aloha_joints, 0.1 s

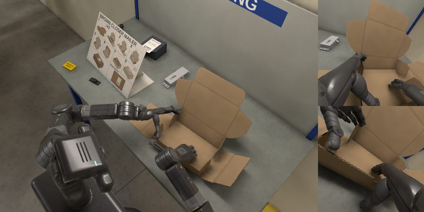R joints 57 17 -69 114 20 -100 71, 440 6 14, 5 0 -100, 100 6 5, 96, tips 16 -8 123, 21 106 124, 4 105 125, -13 107 122, -28 103 103. L joints 34 54 -38 121 45 -44 86, 488 132 91, 17 -79 -59, -98 -21 0, 96, tips 15 36 106, 22 -130 107, 8 -128 109, -12 -133 103, -30 -124 84. Torso joints 277. Base. Camera 20 -314 1107, 40 45 -80, 75 -66 0
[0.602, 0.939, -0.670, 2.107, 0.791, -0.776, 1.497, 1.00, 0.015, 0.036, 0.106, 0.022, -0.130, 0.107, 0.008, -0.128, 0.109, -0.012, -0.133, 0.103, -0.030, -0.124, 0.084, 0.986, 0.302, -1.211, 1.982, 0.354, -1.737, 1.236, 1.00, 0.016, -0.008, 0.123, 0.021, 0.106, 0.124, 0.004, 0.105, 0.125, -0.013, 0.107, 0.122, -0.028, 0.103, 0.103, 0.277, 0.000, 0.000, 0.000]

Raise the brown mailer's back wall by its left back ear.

[0.588, 0.926, -0.674, 2.107, 0.776, -0.779, 1.514, 1.00, 0.015, 0.036, 0.106, 0.022, -0.130, 0.107, 0.002, -0.126, 0.110, -0.012, -0.122, 0.110, -0.031, -0.126, 0.083, 0.979, 0.299, -1.201, 1.950, 0.399, -1.735, 1.222, 0.87, 0.016, -0.008, 0.123, 0.021, 0.106, 0.124, 0.003, 0.098, 0.128, -0.012, 0.107, 0.122, -0.028, 0.104, 0.102, 0.276, 0.000, 0.000, 0.000]
